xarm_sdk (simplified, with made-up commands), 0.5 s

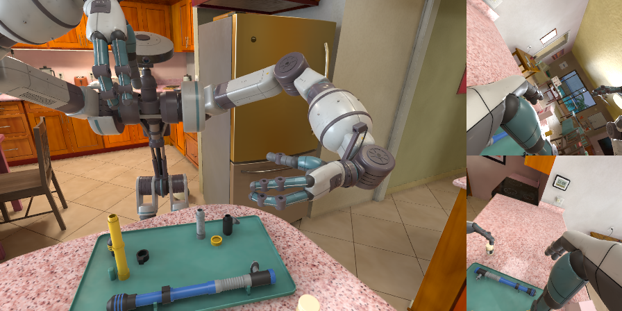R 659 51 517, -8 14 -99, 100 -2 -8, 119, tips 21 -14 152, 30 130 154, 6 130 155. L 726 330 343, -50 -87 -3, -86 49 12, 119, tips 21 14 152, 30 -130 154, 6 -130 154. Camera 1204 165 585, -91 17 -38, 17 98 2
right.set_servo_cartesian([658.9, 50.7, 517.0, -175.4, -8.0, 88.4])
right.set_gripper_position(850)
right.move_thumb(21.3, -13.6, 151.9)
right.move_index(29.9, 129.6, 153.6)
right.move_middle(5.7, 130.3, 154.5)
left.set_servo_cartesian([725.5, 330.3, 342.9, 104.8, -82.8, -44.7])
left.set_gripper_position(850)
left.move_thumb(21.4, 13.6, 151.9)
left.move_index(29.9, -129.7, 153.6)
left.move_middle(5.8, -130.2, 154.5)

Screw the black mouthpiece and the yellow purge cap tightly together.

right.set_servo_cartesian([626.6, 120.1, 498.1, -159.8, -24.2, 78.1])
left.set_servo_cartesian([725.6, 330.3, 342.8, 104.9, -82.8, -44.8])
left.move_thumb(21.4, 13.5, 151.9)
left.move_index(29.9, -129.6, 153.6)
left.move_middle(5.8, -130.1, 154.5)
